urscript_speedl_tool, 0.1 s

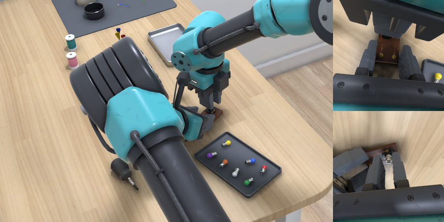R 28 827 950, 0 100 0, 71 0 71, 17. L 2 851 911, 54 53 65, 77 0 -64, 39. Camera 873, -6 67 74, 100 9 0

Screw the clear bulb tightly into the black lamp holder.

speedl(in_tool([0.000, -0.001, 0.000, 0.00, 0.00, -0.03]), a=5) # right
rq_move(232) # right
speedl(in_tool([0.000, 0.000, 0.000, 0.00, 0.00, 0.00]), a=5) # left
rq_move(170) # left
